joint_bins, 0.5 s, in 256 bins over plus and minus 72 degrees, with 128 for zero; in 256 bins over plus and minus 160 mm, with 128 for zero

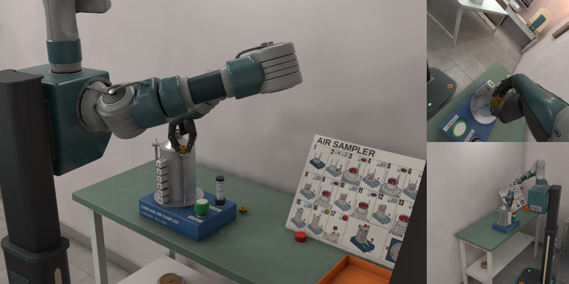R joints 124 58 -131 126 -54 43 131, 371 -94 259, 0 -1 -100, -7 100 -1, 19, tips 16 30 124, 24 62 125, 6 65 125, -10 43 56, -22 42 51. Torso joints 723. Base. Camera -692 -896 772, 78 51 -35, 55 -84 -1

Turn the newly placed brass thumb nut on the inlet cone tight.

131 131 126 134 111 122 155 61 128 110 134 130 136 130 128 139 131 128 128 128 128 128 128 128 128 128 128
